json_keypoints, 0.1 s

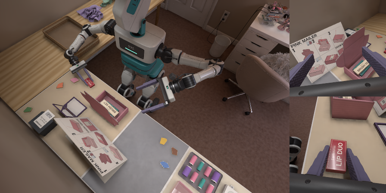R 405 -242 18, 21 80 -56, 97 -26 0, 44. L 469 287 380, 65 -65 -41, -71 -71 0, 128. Base. Camera 813 474 1132, -43 -21 -88, -53 85 6
{"right": {"points": [379.8, -338.4, 85.0, 374.5, -234.1, 18.0, 436.2, -250.6, 17.8]}, "left": {"points": [391.9, 364.5, 428.2, 417.0, 234.7, 379.5, 521.7, 339.2, 379.5]}, "base": [0.0, 0.0, 0.000]}

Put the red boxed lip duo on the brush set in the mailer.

{"right": {"points": [379.8, -338.4, 91.1, 379.8, -235.5, 24.0, 430.9, -249.1, 23.9]}, "base": [0.1, 0.0, 0.000]}
